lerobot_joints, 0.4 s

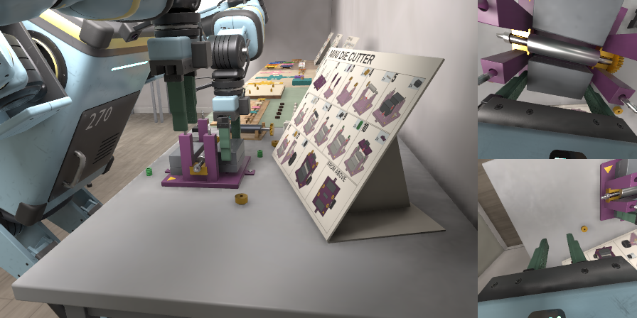R joints 147 58 -91 131 113 -96 75, 369 -233 187, 0 0 -100, 1 100 0, 37. L joints 141 15 -107 117 101 -71 96, 386 16 63, 0 0 -100, 1 100 0, 103. Torso joints 334. Base. Camera 551 -762 311, -18 93 -33, 98 17 -4
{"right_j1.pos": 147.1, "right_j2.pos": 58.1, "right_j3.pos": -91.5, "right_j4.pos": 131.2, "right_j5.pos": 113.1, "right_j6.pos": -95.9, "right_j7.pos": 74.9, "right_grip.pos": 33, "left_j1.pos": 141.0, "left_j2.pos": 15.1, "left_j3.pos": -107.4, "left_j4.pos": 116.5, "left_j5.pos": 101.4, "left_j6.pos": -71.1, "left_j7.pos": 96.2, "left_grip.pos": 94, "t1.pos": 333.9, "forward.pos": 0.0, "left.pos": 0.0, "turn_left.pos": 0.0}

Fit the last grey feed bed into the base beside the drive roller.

{"right_j1.pos": 147.1, "right_j2.pos": 58.1, "right_j3.pos": -91.5, "right_j4.pos": 131.2, "right_j5.pos": 113.1, "right_j6.pos": -95.9, "right_j7.pos": 74.9, "right_grip.pos": 33, "left_j1.pos": 139.9, "left_j2.pos": 14.9, "left_j3.pos": -108.3, "left_j4.pos": 116.5, "left_j5.pos": 99.9, "left_j6.pos": -70.4, "left_j7.pos": 96.7, "left_grip.pos": 84, "t1.pos": 334.0, "forward.pos": 0.0, "left.pos": 0.0, "turn_left.pos": 0.0}
